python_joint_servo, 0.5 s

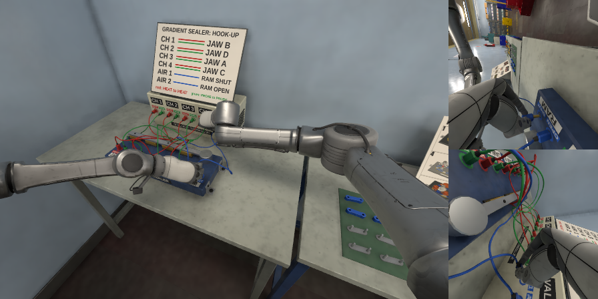R joints 75 26 -80 78 33 -44 10, 817 46 106, 60 -25 -77, 38 93 0, 0, tips 17 38 134, 17 61 135, 7 48 68, -11 47 60. L joints 56 65 -77 108 -67 13 72, 586 96 88, 72 -30 -62, 38 92 0, 0, tips 17 -39 134, 17 -61 136, 7 -48 68, -11 -47 60. Torso joints 739. Base. Head 0 41. Camera 141 2 586, 75 0 -66, 0 -100 0
right.servo_j([1.307, 0.450, -1.395, 1.367, 0.577, -0.773, 0.182])
right.gripper.move(0.000)
right.move_thumb(0.017, 0.038, 0.134)
right.move_index(0.017, 0.061, 0.135)
right.move_middle(0.007, 0.048, 0.068)
right.move_ring(-0.011, 0.047, 0.060)
left.servo_j([0.979, 1.136, -1.347, 1.889, -1.163, 0.223, 1.259])
left.gripper.move(0.000)
left.move_thumb(0.017, -0.039, 0.134)
left.move_index(0.017, -0.061, 0.136)
left.move_middle(0.007, -0.048, 0.068)
left.move_ring(-0.011, -0.047, 0.060)
torso.move(0.739)
base.move(0.000, 0.000, 0.000)
head.move(-0.001, 0.721)

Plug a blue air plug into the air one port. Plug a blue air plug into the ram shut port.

right.servo_j([1.303, 0.447, -1.395, 1.353, 0.574, -0.761, 0.177])
right.move_thumb(0.024, 0.056, 0.128)
right.move_index(0.021, 0.043, 0.129)
right.move_middle(0.007, 0.049, 0.067)
left.servo_j([0.974, 1.124, -1.341, 1.875, -1.161, 0.224, 1.246])
left.move_thumb(0.021, -0.077, 0.114)
left.move_index(0.026, -0.021, 0.111)
left.move_ring(-0.012, -0.047, 0.060)
